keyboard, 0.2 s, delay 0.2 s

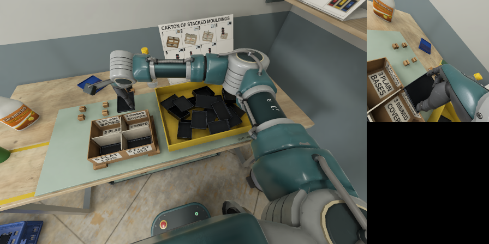R -240 430 409, 1 100 1, -65 0 76, 54, tips 14 1 126, 22 96 127, 6 44 74, -10 40 66, -21 39 60. Base. Camera 572, 0 83 56, 100 0 0

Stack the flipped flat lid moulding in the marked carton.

> a9 s28 q15 z11
